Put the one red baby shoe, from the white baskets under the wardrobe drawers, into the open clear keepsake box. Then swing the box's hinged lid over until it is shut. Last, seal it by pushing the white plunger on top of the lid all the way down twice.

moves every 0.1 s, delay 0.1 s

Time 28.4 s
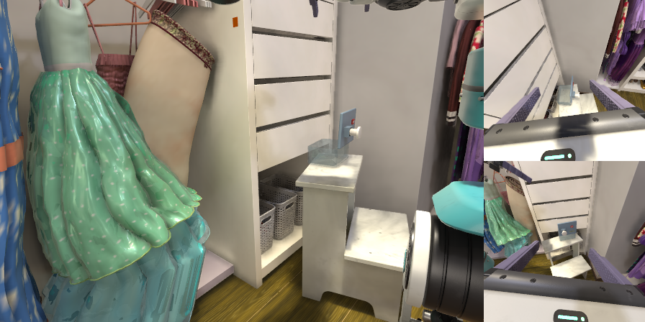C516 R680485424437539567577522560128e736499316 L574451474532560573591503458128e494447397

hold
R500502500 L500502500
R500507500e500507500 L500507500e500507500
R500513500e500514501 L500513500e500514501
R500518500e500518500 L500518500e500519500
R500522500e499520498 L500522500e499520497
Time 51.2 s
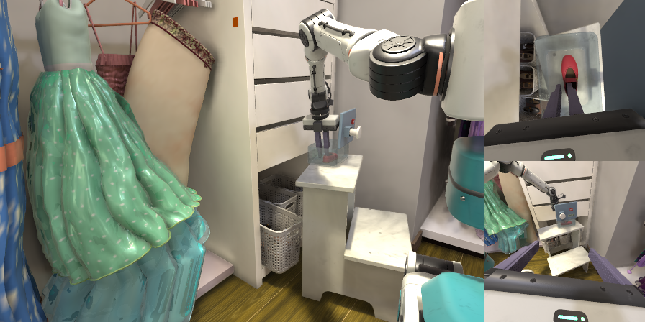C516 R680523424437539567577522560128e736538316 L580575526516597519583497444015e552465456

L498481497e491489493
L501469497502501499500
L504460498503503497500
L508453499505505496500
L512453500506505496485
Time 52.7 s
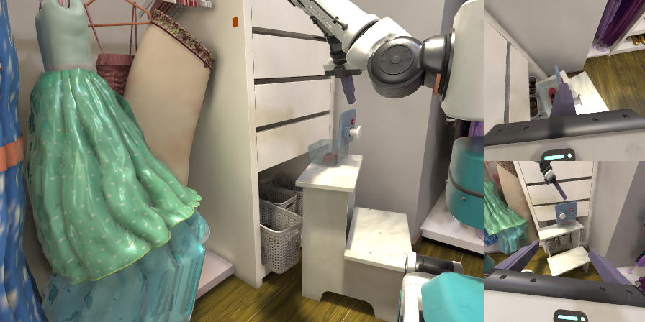C516 R680523424437539567577522560128e736538317 L606521515537585537569501428000e537443434

L504527498
L499520501
L498510501
hold
L500500500
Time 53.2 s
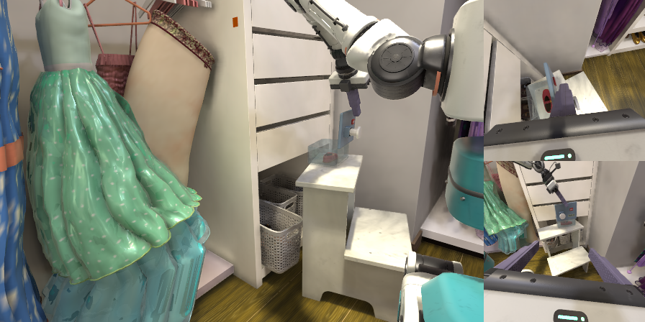C516 R680523423437539567577522560128e736538317 L607532515538585537569500428000e538445436

hold
L499500501
L494499505
L488499511
L481500517
L476502522
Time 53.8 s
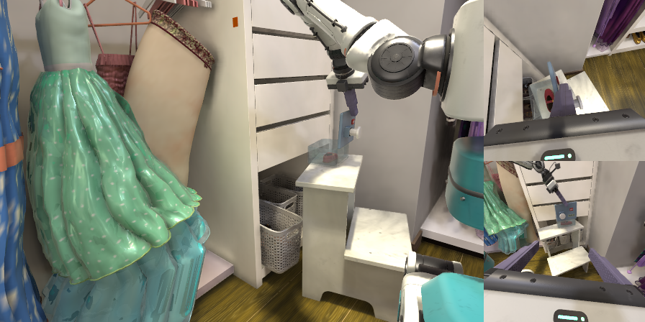C516 R680523423437539567577522560128e736538317 L604531518538585537569500427000e535448438

L474506524
L475511523
L476516521
L477520519
L480524517
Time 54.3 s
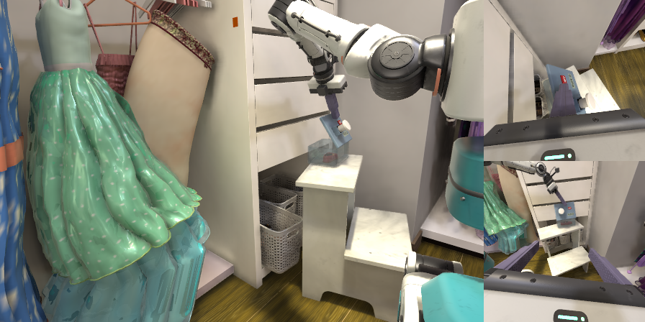C516 R680523424437539567577522560128e736538317 L590537530538585536569500427000e530459442

L482527514
L485528512
L488528511
L489526510
L491521509
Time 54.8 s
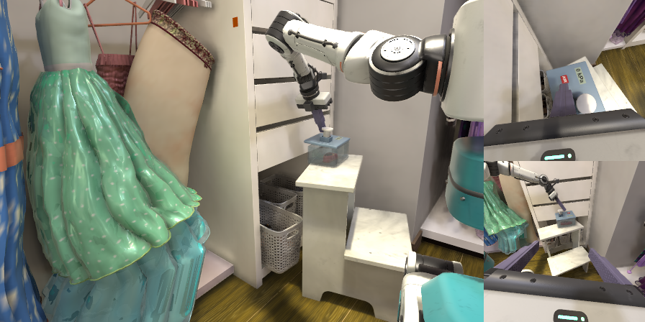C516 R680523424437539567577522560128e736538317 L581552537538585536569500427000e530470447

L495517506
L499515502
L500519500
L500523499
L500527498
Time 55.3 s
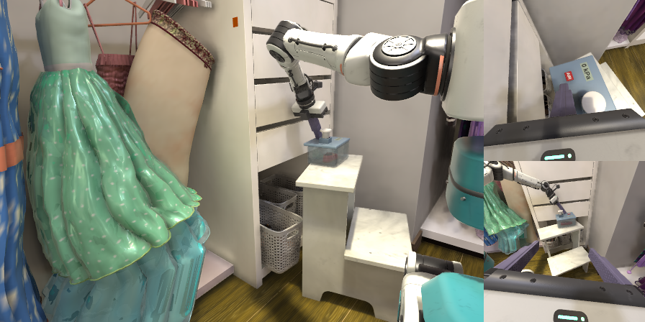C516 R680523423437539567577522560128e736538316 L579557539539584538569501427000e530473448

L500530498
L500531498
hold
hold
L499522497
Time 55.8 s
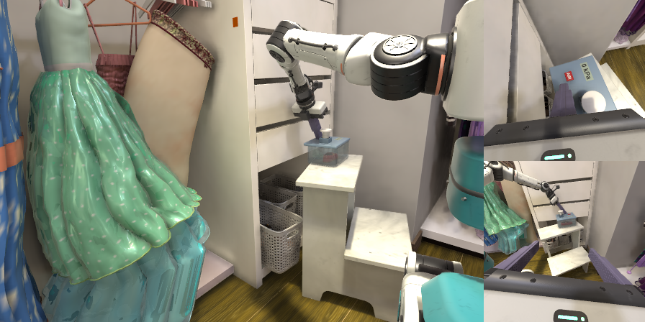C516 R680523423437539567577522560128e735538316 L579557539539583539569501428000e530473449

L499511497
L500494499
L500476498
L502459497
L502459492
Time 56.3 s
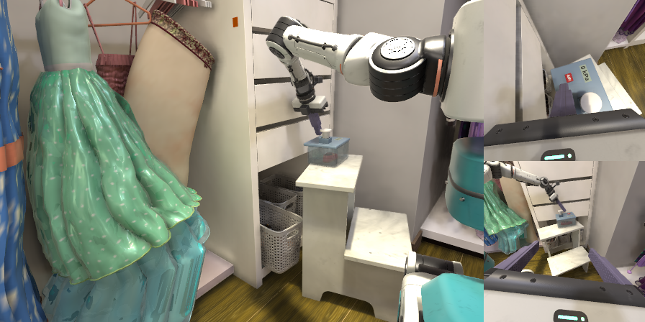C516 R680523423437539567577522560128e736538317 L579548538538585537569500428000e529468446

L503474480
L506488468
L506497469
L504501477
L502502488
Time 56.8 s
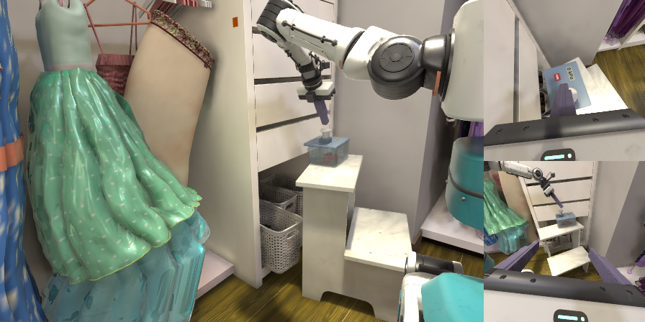C516 R680523424437539567577522560128e736538317 L582540525538585537569501428000e522460437

hold
hold
L500505500
L500511500
L500517500
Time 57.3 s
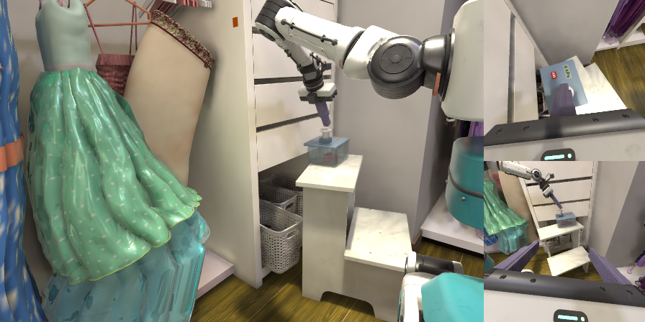C516 R680523424437539567577522560128e736538317 L582543524538585537569500428000e522461437

L500520500
L500522500
L500524500
L500523500
L499527499
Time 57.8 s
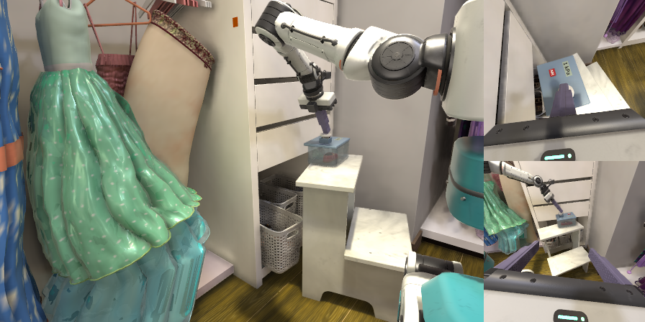C516 R680523423437539567577522560128e736538316 L582548524539584538569501427000e522463439

L499528499
L499527498
L499521498
L499514498
L499501498
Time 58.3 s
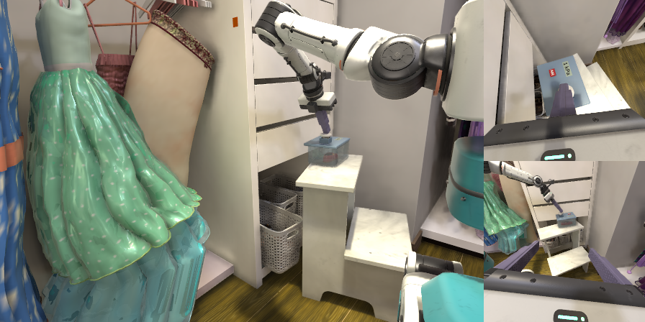C516 R680524423437539567577522560128e736538316 L582548525539584538569501427000e522463439

L499489498
L499483498
L499487499
L500496500
L500505500
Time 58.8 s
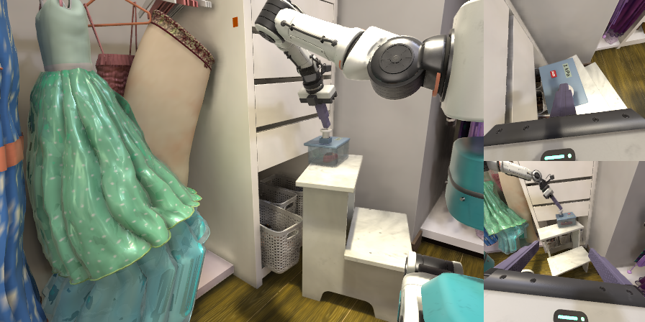C516 R680523423437539567577522560128e736538317 L582543524538585537569500428000e522461437

L500515500
L500519500
L500521500
L500523500
L500523500
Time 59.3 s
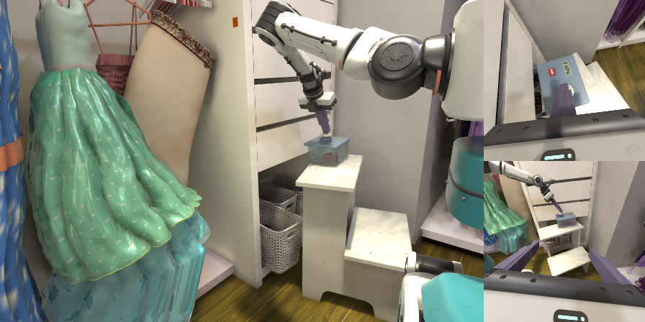C516 R680523423437539567577522560128e736538317 L582548525539584538569501428000e522463439

L498527498
L498528498
L498526498
L498520498
L498511498
